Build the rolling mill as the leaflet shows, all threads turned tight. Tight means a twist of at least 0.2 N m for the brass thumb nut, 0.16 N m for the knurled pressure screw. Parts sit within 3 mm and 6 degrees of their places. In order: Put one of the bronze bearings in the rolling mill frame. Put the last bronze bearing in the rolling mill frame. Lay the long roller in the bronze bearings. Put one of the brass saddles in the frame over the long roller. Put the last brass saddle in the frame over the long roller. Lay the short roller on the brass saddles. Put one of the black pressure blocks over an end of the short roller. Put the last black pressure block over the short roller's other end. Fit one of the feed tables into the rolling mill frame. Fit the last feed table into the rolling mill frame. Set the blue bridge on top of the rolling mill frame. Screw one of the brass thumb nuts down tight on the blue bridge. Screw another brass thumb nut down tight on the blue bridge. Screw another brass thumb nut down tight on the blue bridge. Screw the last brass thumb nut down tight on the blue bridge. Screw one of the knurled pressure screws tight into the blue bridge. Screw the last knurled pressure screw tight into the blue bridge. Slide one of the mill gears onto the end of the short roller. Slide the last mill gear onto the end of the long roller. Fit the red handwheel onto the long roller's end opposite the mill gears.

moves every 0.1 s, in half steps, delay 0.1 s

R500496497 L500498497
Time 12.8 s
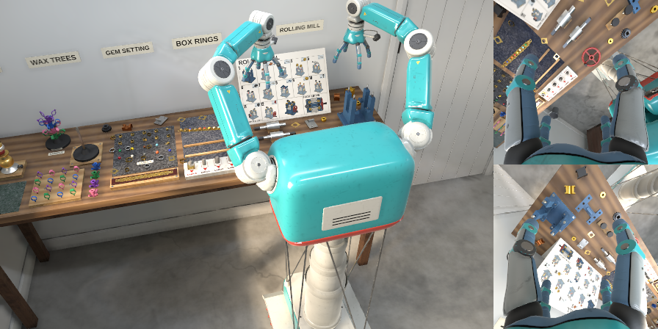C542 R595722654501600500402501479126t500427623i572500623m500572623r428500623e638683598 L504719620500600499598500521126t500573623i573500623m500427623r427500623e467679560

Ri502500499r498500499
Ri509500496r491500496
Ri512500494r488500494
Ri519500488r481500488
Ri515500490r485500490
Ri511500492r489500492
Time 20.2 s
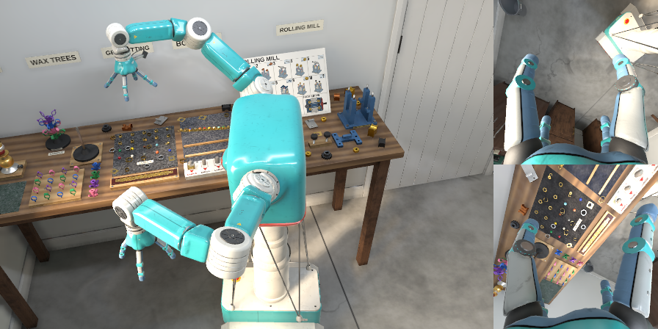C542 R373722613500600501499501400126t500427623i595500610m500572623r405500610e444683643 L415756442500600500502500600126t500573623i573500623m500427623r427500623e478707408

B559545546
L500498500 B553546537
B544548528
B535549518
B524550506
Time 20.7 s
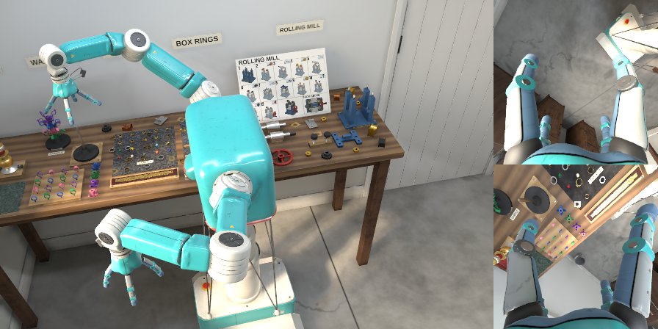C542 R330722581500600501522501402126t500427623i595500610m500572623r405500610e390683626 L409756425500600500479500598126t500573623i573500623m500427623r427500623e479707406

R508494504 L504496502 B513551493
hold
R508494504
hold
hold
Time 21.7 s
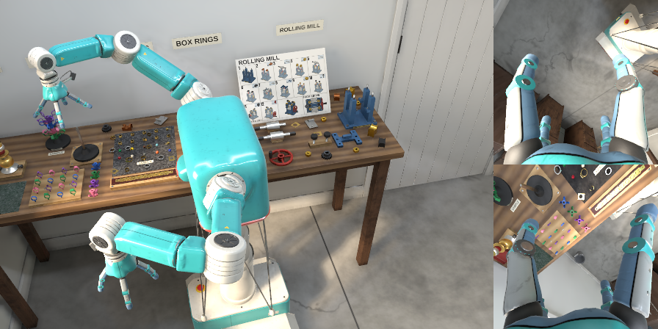C542 R325722580500600501522501402126t500427623i595500610m500572623r405500610e381683623 L405756423500600500478500598126t500573623i573500623m500427623r427500623e477707405

hold
R507502525500490500500t500507500m500494500 B500500503
R510510548500476500500t500512500m500488500 L504498499
R517530568500460500500t500512500m500489500
R519546589500450500500t500509499m500490499
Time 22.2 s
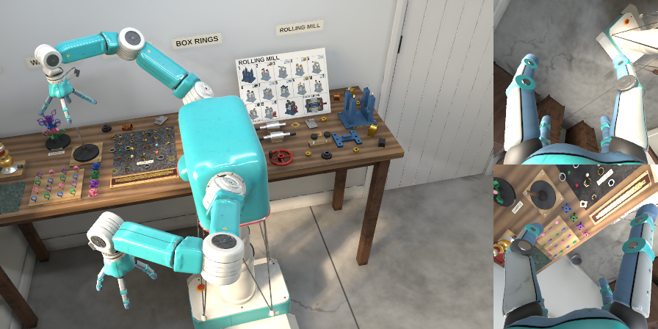C542 R328724588500600501533501406114t500436624i595500610m500564624r405500610e384684629 L405756424500600500479500598126t500573623i573500623m500427623r427500623e475707405

R521558595500442500500t500506500m500490500 L497496502
R520562591500436500500t500505500m500489500
R519564586500428500500t500505500m500488500
R519564586500424500500t500506500m500489500 L503498500
R519564586500422500500t500507500m500490500e529538566
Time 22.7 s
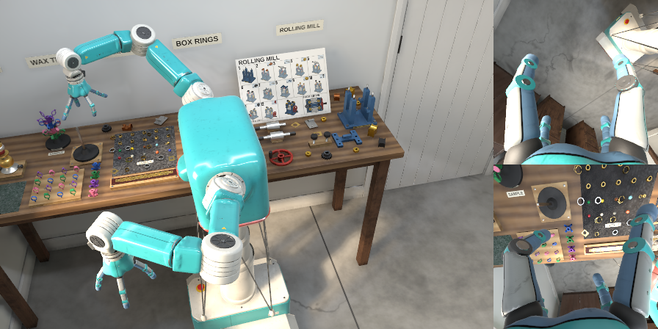C542 R332741612500600500581501441089t500446623i595500610m500548623r405500610e389692653 L404756424500600500479500598126t500573623i573500623m500427623r427500623e474707405

R518566585500420500500t500508500m500495500e535536561
R518568585500416500500t500508500m500496500e534538557
R518568585500416500500t500508500e536538553
R518568585500416500500t500507499i500500499m500483496r500500499
R518568582500418500500t500502500i501500499m500499500r499500499
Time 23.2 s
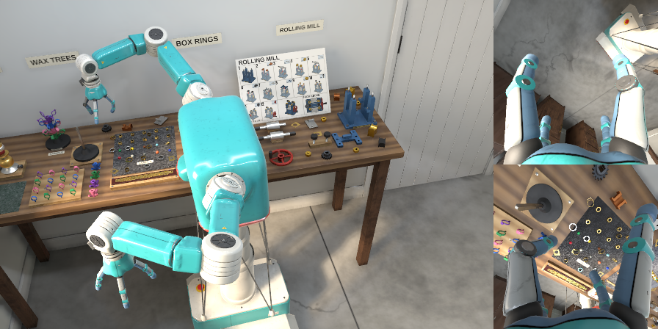C542 R337760635500600500599500513069t500458623i595500610m500540623r405500610e399703670 L404756424500600500479500598126t500573623i573500623m500427623r427500623e474707405

R517570581500420500500i502500498m500503500r498500498
R517570581500422500500t500499500
R517572581500426500500
R517574581500432503500i503500497r497500497
R516574576500438503500
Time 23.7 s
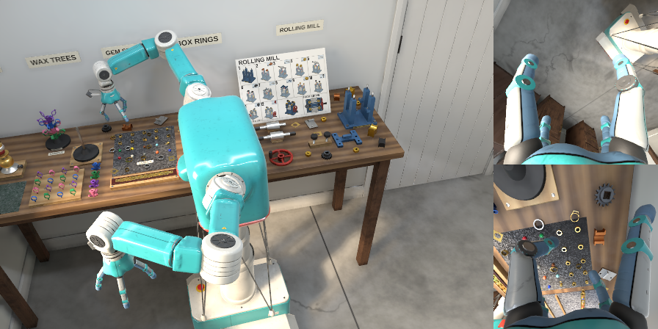C542 R342780657500600500566500575068t500459623i594500611m500540623r406500611e408711679 L404756424500600500479500598126t500573623i573500623m500427623r427500623e474707405

R515574572500446500500
R512564554500460500500i502500498r498500498
R507550535501474502500
R505526516501486502500
Ri502500498r498500498
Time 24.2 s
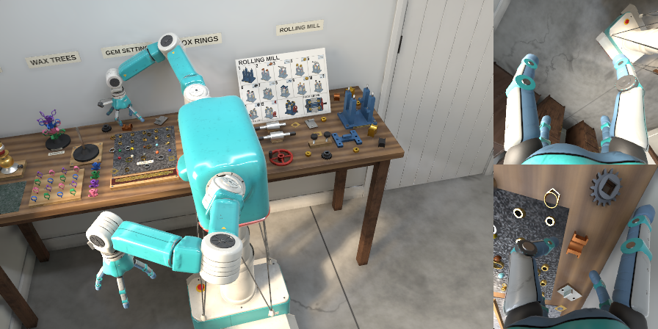C542 R345798672500600500533500594068t500459623i593500611m500540623r407500611e411716682 L404756424500600500479500598126t500573623i573500623m500427623r427500623e474707405

hold
hold
R500498500i502500498r498500498
hold
Ri502500498r498500498
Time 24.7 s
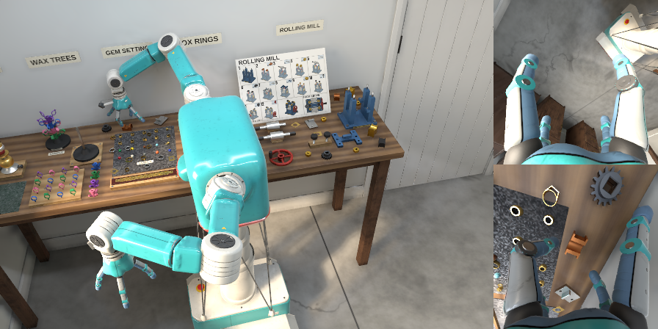C542 R345798672500600500532500595068t500459623i592500612m500540623r408500612e411716682 L404756424500600500479500598126t500573623i573500623m500427623r427500623e474707405

Ri504500496r496500496
hold
hold
R502496499
hold
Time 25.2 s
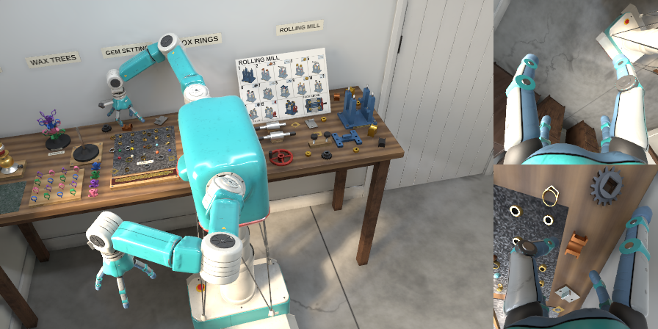C542 R345798672500600500533500595068t500459623i592500612m500540623r408500612e411716682 L404756424500600500479500598126t500573623i573500623m500427623r427500623e474707405

R500496500
hold
hold
hold
R496520498499498498500t500505500m500495500
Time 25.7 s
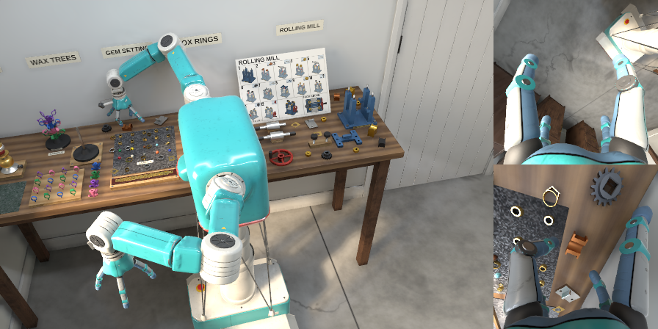C542 R345797672500600500533500595068t500459623i592500612m500540623r408500612e411716682 L404756424500600500479500598126t500573623i573500623m500427623r427500623e474707405

R492542496499496498500e469504486
R493550498
R497540500t500504500m500495500
R503524500t500504500m500495500
Rt500504500m500495500
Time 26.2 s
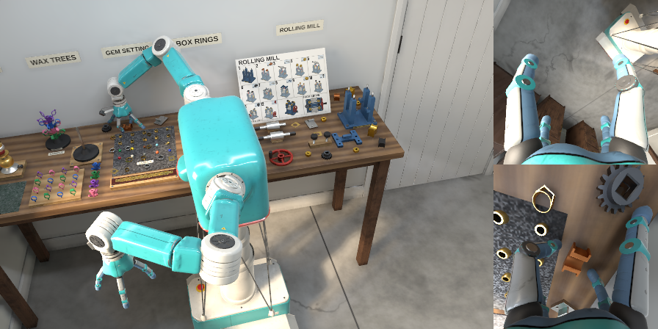C542 R343808671501600500531500595056t500465623i592500612m500535623r408500612e405717680 L404756424500600500479500598126t500573623i573500623m500427623r427500623e474707405

Rt500504500m500495500
Rt500504500m500495500
Rt500504500m500496500
Rt500504500m500496500
Rt500504500m500496500
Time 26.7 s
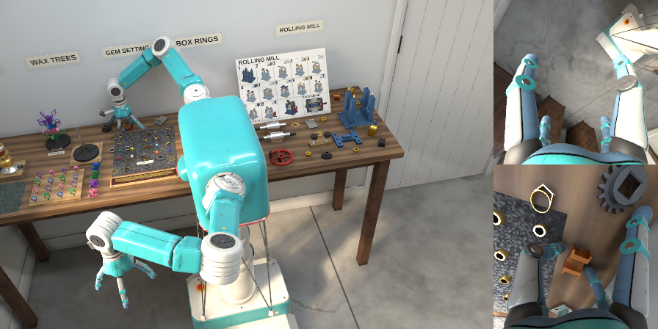C542 R343808671500600500531500595043t500471623i592500612m500528623r408500612e405718680 L404756424500600500479500598126t500573623i573500623m500427623r427500623e474707405

Rt500504500m500496500
Rt500504500m500496500
Rt500504500m500496500
Rt500504500m500495500
Rt500504500m500495500
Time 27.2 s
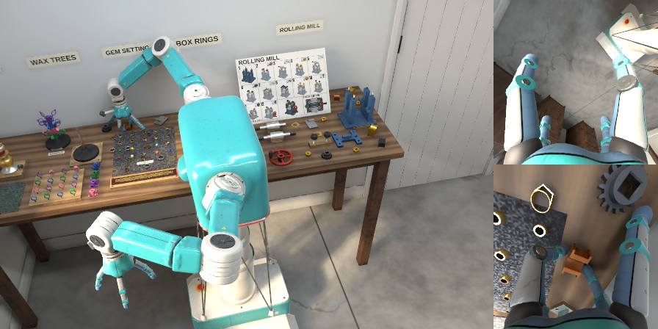C542 R343808671500600500531500595032t500477623i592500612m500523623r408500612e405718680 L404756424500600500479500598126t500573623i573500623m500427623r427500623e474707405

Rt500504500m500495500
Rt500504500m500501500
Rt500503499m500494498
Rt500509496i502500499m500485493r498500499
Rt500514492i499500501m500476487r501500501
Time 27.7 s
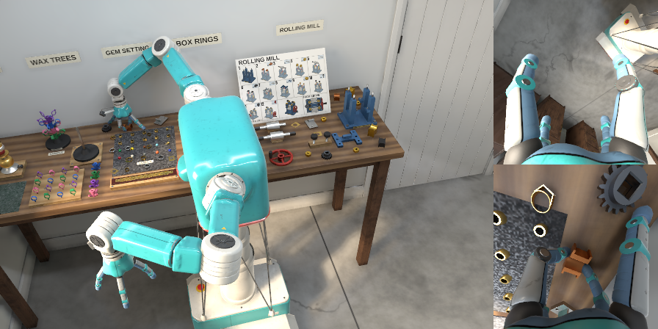C542 R343808671500600500531500595026t500481623i592500612m500520623r408500612e405718680 L404756424500600500479500598126t500573623i573500623m500427623r427500623e474707405

Rt500515491i496500503m500476486r504500503
R500494500t500516492i494500504m500476487r506500504
R500470500i494500504r506500504
R499442498i494500504m500477487r506500504
R496420485i494500504r506500504
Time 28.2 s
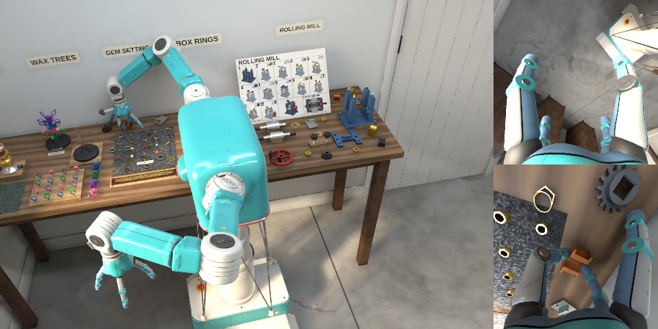C542 R343804671501600500531500595022t500482622i587500616m500518622r413500616e406717680 L404756424500600500479500598126t500573623i573500623m500427623r427500623e474707405

R491408469500498500500
R484414447i495500503r505500503
R482424428
R487430419
R495434415
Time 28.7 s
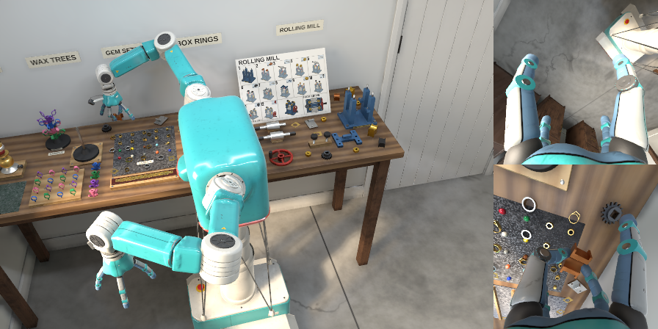C542 R340783658500600500530500595022t500482623i580500620m500518622r420500620e407713680 L404756424500600500479500598126t500573623i573500623m500427623r427500623e474707405

R505436415e481474479
R514436413 L504498499
R528436415
R541440420
R551444425 L501496502
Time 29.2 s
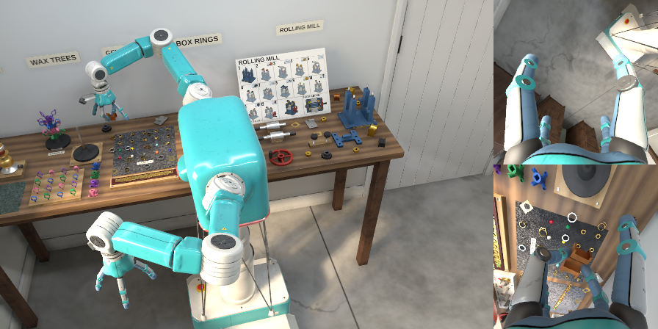C542 R343766635500600500530500595022t500482623i580500620m500518622r420500620e403707675 L405756424500600500479500598126t500573623i573500623m500427623r427500623e474707405

R556448431
R551460445499498498500
R542474462
R524486482
hold
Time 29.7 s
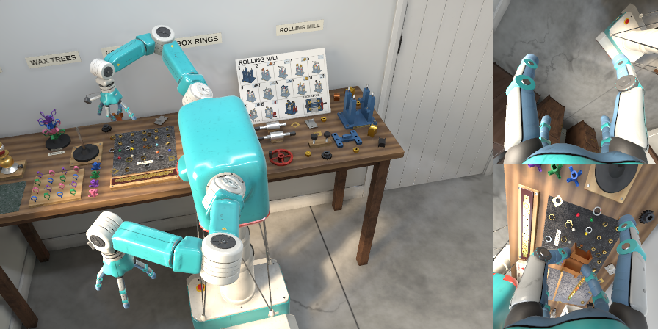C542 R355757621500600500529500596022t500482623i580500620m500518622r420500620e404703674 L404756424500600500479500598126t500573623i573500623m500427623r427500623e474707405

hold
R500498500
L500498500
B497500496
B491500488
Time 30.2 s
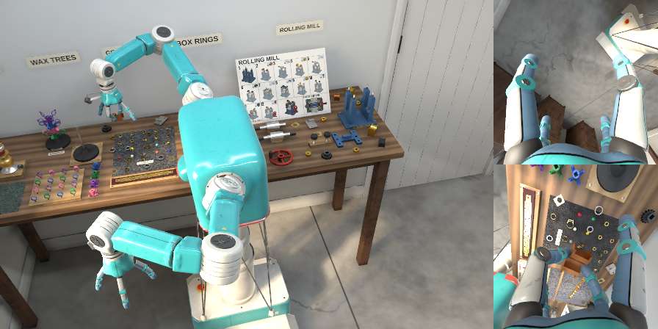C542 R356757620500600500529500596022t500482623i580500620m500518622r420500620e404703674 L404756424500600500479500598126t500573623i573500623m500427623r427500623e474707405

B483500478
R510494503 B476499471
R507494502 L505496504 B470498464
B464498452
R502496503500502500500 B458498439
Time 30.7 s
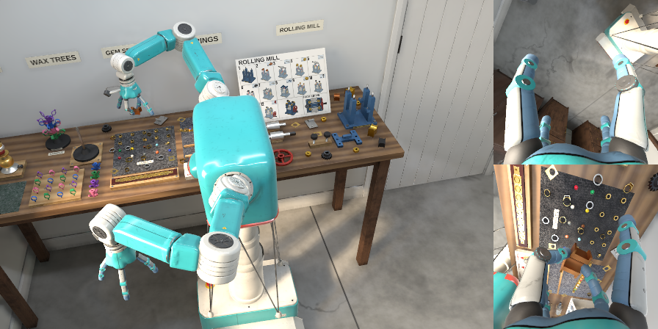C542 R376756632500600500538500592022t500482623i580500620m500518622r420500620e425703679 L405756432500600500489500599126t500573623i573500623m500427623r427500623e473707406

L500496500 B454497431
B450497421
R500498500 L500498500 B446498408
L501498502 B442498397
R504496502 L501498502 B440498393
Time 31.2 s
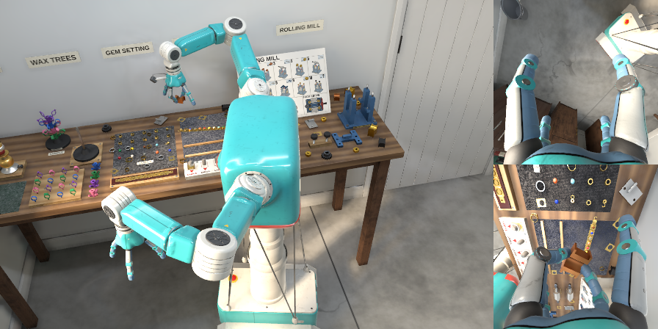C542 R422757650500600499557500582022t500482623i580500620m500518622r420500620e477703686 L409756448500600500510500600126t500573623i573500623m500427623r427500623e470707408

B440497392
L499498498500502500500 B440497390
B441497388
B443496391
R499498498 B445495393
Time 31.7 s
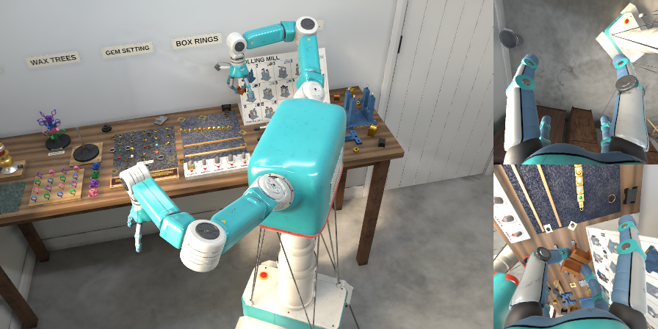C542 R487756660500600499578500562022t500482623i580500620m500518622r420500620e550703678 L416756470500600500539500592126t500573623i573500623m500427623r427500623e463707414

B448495397
B451494401
B455493407
Rt500516491i499500500m500478488r501500500 B459493413
B465492422
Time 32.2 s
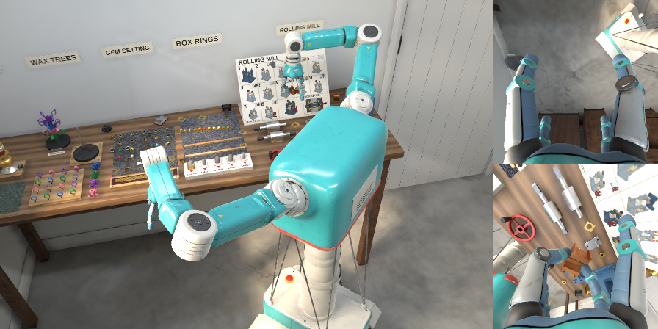C542 R541756654500600500591500541022t500482623i580500620m500518622r420500620e608703655 L425756488500600500560500580126t500573623i573500623m500427623r427500623e457707422

R497498500 B470491430
Ri498500501r502500501 L499500498 B477491439
R496496501 L499500498500498500500 B483490448
B490490460
B498489470
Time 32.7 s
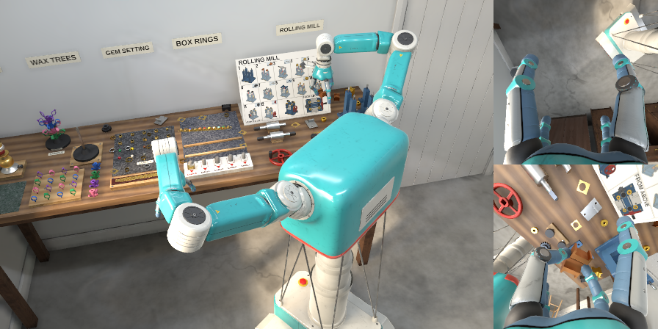C542 R567756647500600500596500528022t500482622i577500621m500518623r423500621e637703637 L430756498500600500570500572126t500573623i573500623m500427623r427500623e454707429

R498498501 L499498498 B509488473
B521488473
B531488472
B538489466
B545488456
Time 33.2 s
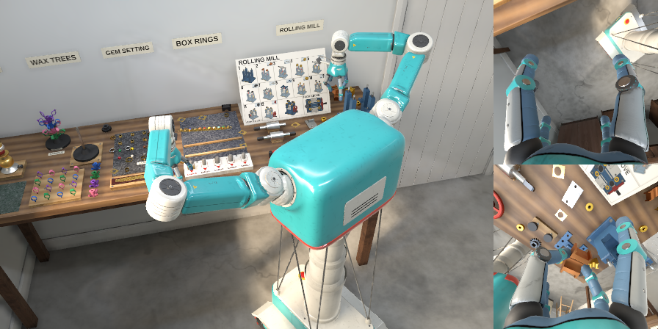C542 R582756654500600500599500511022t500482622i577500622m500518623r423500622e650703631 L422756529500600500581500559126t500573623i573500623m500427623r427500623e436707454

B549487450
L502498506 B549487448
B547487451
B542485461
B535484472
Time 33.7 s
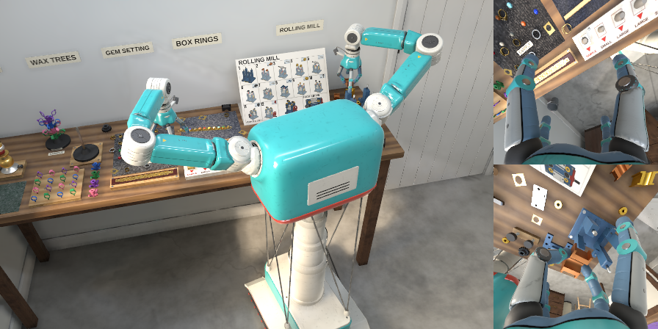C542 R599756667500600500599500486022t500482622i577500622m500518623r423500622e659703628 L413756587500600500593500537126t500573623i573500623m500427623r427500623e408707510

B525483485
R498496494 L498496491 B514481501
R499494493 L500496490
R501494492502498499500
hold
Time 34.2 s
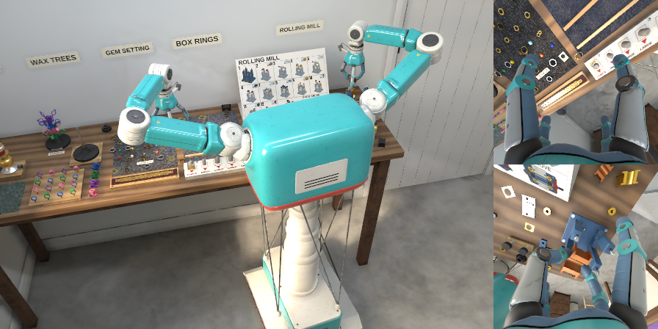C542 R601757674500600500598500481022t500482622i577500622m500518623r423500622e661703630 L411756604500600500595500532126t500573623i573500623m500427623r427500623e400707534

hold
hold
hold
hold
R502496499
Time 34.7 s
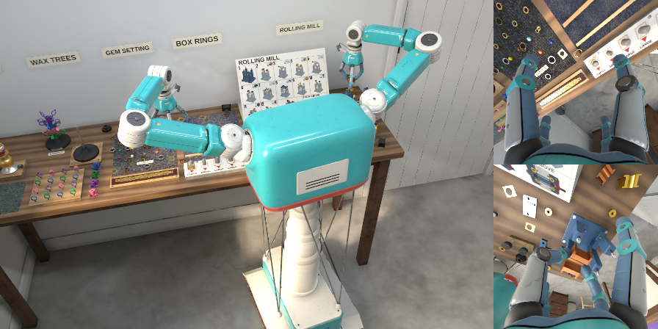C542 R601757674500600500598500482022t500482622i577500622m500518623r423500622e660703632 L411756603500600500595500532126t500573623i573500623m500427623r427500623e401707531

hold
hold
R503514485 B500500500
R506530472
R506538472498498501500
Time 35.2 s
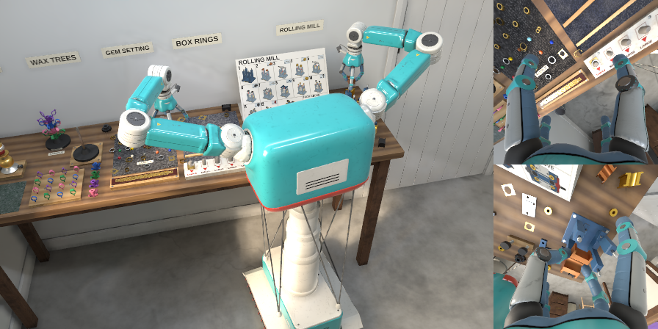C542 R601759672500600500598500482022t500482622i577500622m500518623r423500622e660704631 L411756603500600500595500532126t500573623i573500623m500427623r427500623e400707532

R505534474
R504520482
hold
hold
hold
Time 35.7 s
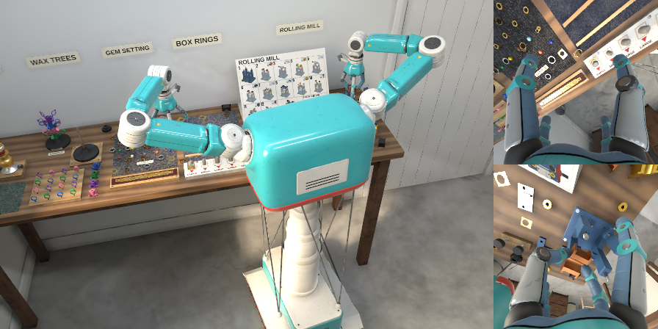C542 R602765668500600499598500483022t500482622i577500622m500518623r423500622e663706629 L411756603500600500595500532126t500573623i573500623m500427623r427500623e400707531

hold
hold
hold
hold
hold
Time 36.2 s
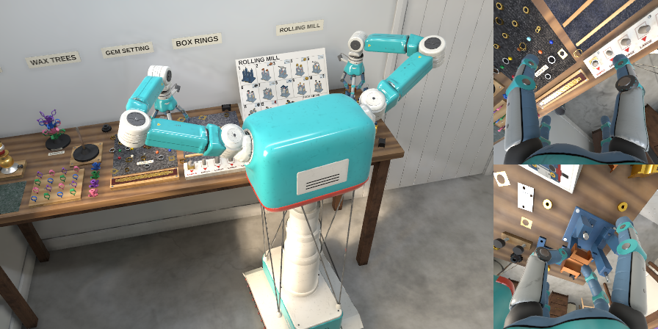C542 R602765668500600499599500483022t500482622i577500622m500518623r423500622e663706629 L411756603500600500595500532126t500573623i573500623m500427623r427500623e401707531

R503504500500492500500
R502512503500484500500
R501526502500486500500
R501536502502492499500
R502534499
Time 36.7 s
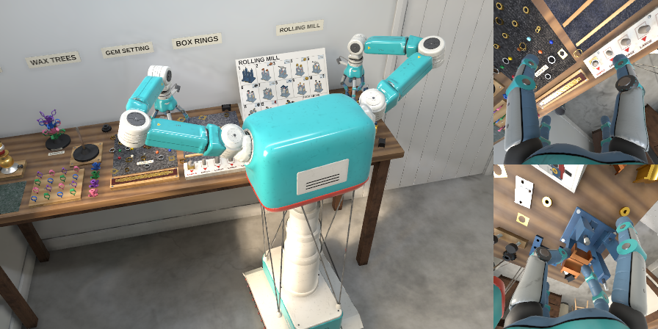C542 R602770669500600499600500491022t500482622i577500622m500518623r423500622e663707630 L411756603500600500595500532126t500573623i573500623m500427623r427500623e401707531

R502528499500498500500
R500532497
R499538498
R497536500
R496528498
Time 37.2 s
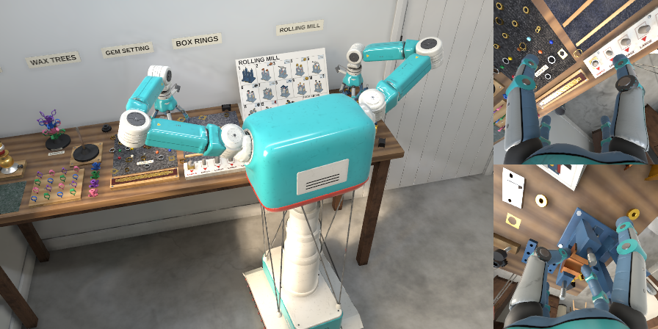C542 R602780669500600499600500493022t500482622i577500622m500518623r423500622e662709632 L411756603500600500595500532126t500573623i573500623m500427623r427500623e401707531

R496514498
hold
R498498497t500515492i499500500m500476486r501500500
hold
R496496498t500511495m500481491
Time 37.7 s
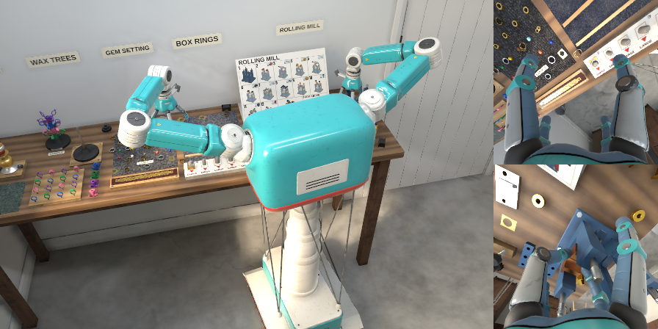C542 R602784669500600499600499493022t500483622i576500622m500519623r424500622e662710633 L412756603500600500595500532126t500573623i573500623m500427623r427500623e401707531

R480496498t500504498i501500500m500493497r499500500e484488512
R466498496502498499500t500499500m500501500e473486524
R454502496502492493500t500496501m500499499
R451510492502484486500t500493502m500494498
R464516493504480482500t500494501m500488497
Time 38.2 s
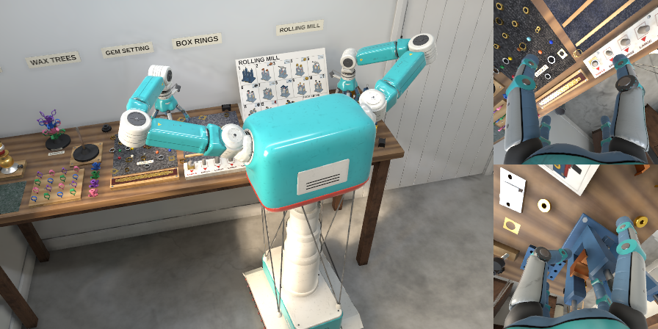C542 R597785668505600500600495497045t500482622i577500622m500540627r423500622e657708638 L412756603500600500595501532126t500573623i573500623m500427623r427500623e401707531

R478522492504480482500t500487501i509500495m500487496r491500495
R487526493502480483500t500479501i514500491m500490495r486500491
R491526495502482483500i514500491m500489494r486500491
R492526496502484486500t500488500i510500493m500487495r490500493
R496526498500488490500i508500494m500484496r492500494
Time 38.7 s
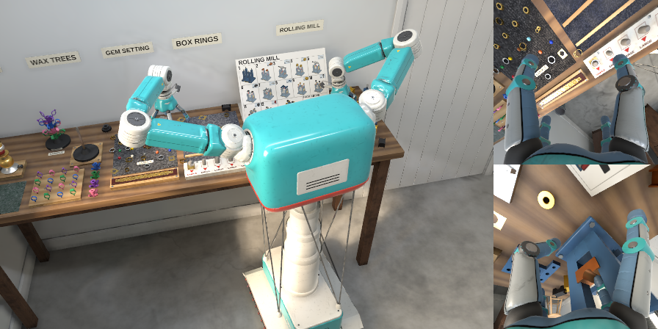C542 R594791667523597505596477513078t500460623i589500614m500552622r411500614e646708648 L412756603500600500595500532126t500573623i573500623m500427623r427500623e401707531

R497524500m500482498
R496520501m500481498
R496516501i502500498m500480498r498500498
R496512501i501500499m500478498r499500499
R496508501m500478498
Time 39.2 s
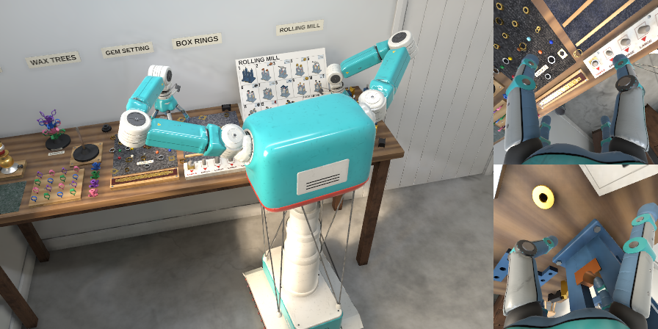C542 R595798667526596505595474517078t500457623i595500609m500549621r405500609e642710651 L412756603500600500595500532126t500573623i573500623m500427623r427500623e401707531

R494506499i502500498m500477498r498500498
Ri502500498m500477498r498500498
Rm500476498
Rm500475498
Rm500474498
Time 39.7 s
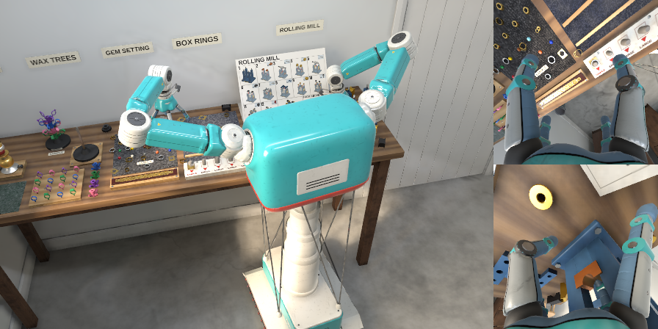C542 R595799667526596506595473517076t500457623i595500610m500547622r405500610e642711652 L412756603500600500595500532126t500573623i573500623m500427623r427500623e401707531

R494496499m500474497
R507486502501498502500m500473497
R516472505m500473496
R512448503m500477495
R500424500500500503500m500483495e521468471
